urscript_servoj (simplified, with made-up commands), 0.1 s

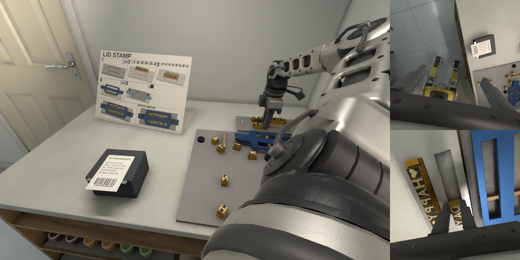R joints 24 109 -64 66 -55 65 -74, 199 -712 900, 0 0 -100, -46 89 0, 21. L joints 150 -12 -130 45 -16 106 -135, 402 -42 1276, 0 0 -100, 0 -100 0, 110. Torso joints 389. Base. Head -55 35. Camera 91 -72 1279, 47 -67 -58, -82 -58 0
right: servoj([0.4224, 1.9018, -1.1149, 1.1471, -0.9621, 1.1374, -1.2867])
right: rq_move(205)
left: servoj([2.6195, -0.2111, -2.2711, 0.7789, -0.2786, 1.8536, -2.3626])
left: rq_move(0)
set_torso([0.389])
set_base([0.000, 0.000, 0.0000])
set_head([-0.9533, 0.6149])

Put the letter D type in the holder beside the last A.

right: servoj([0.4285, 1.9062, -1.1286, 1.1472, -0.9549, 1.1342, -1.3043])
right: rq_move(226)
left: servoj([2.6201, -0.2107, -2.2710, 0.7805, -0.2785, 1.8528, -2.3623])
set_base([0.000, 0.000, 0.0002])
